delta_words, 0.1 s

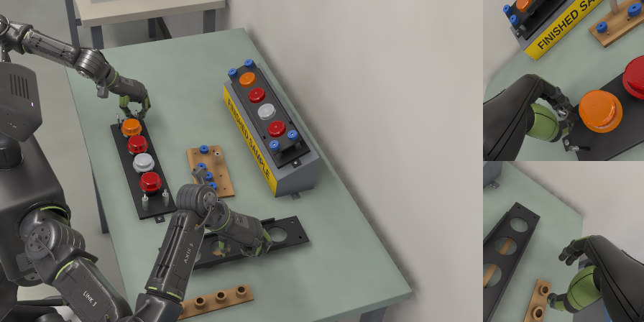R 55 1125 872, -1 100 -1, 98 1 19, 57, tips 15 10 124, 24 83 125, 6 83 125, -10 40 66, -21 39 60. L -251 1215 1424, 3 100 0, -96 3 -28, 7, tips 15 -34 124, 24 -57 126, 7 -56 125, -10 -43 56, -22 -42 51. Base. Camera 1261, 3 70 72, 100 -5 0

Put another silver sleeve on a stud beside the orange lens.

R right 0 tipaway 0 open 1t500500500m500500500r500500500l501500500 L up 1 away 1 tipaway 0 open 2t500502500i500498500m500498500r500500500l501501500 B500500500
